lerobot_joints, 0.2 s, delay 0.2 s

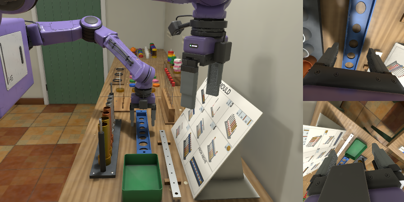R joints 135 32 32 63 104 103 -153, 602 -349 329, 0 0 -100, -77 -64 0, 94. L joints 99 22 57 82 -55 -74 -21, 545 101 53, 0 0 -100, 99 -11 0, 75. Torso joints 763. Base. Camera 408 -809 498, 17 92 -35, 98 -18 2
{"right_j1.pos": 135.2, "right_j2.pos": 31.6, "right_j3.pos": 32.3, "right_j4.pos": 62.9, "right_j5.pos": 103.7, "right_j6.pos": 103.3, "right_j7.pos": -152.6, "right_grip.pos": 100, "left_j1.pos": 99.3, "left_j2.pos": 21.6, "left_j3.pos": 57.5, "left_j4.pos": 82.0, "left_j5.pos": -55.1, "left_j6.pos": -74.2, "left_j7.pos": -21.3, "left_grip.pos": 80, "t1.pos": 763.3, "forward.pos": 0.0, "left.pos": 0.0, "turn_left.pos": 0.0}

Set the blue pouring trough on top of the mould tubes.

{"right_j1.pos": 135.2, "right_j2.pos": 31.6, "right_j3.pos": 32.3, "right_j4.pos": 62.8, "right_j5.pos": 103.7, "right_j6.pos": 103.3, "right_j7.pos": -152.7, "right_grip.pos": 100, "left_j1.pos": 98.8, "left_j2.pos": 21.4, "left_j3.pos": 57.2, "left_j4.pos": 81.8, "left_j5.pos": -55.8, "left_j6.pos": -73.4, "left_j7.pos": -21.5, "left_grip.pos": 80, "t1.pos": 763.3, "forward.pos": 0.0, "left.pos": 0.0, "turn_left.pos": 0.0}
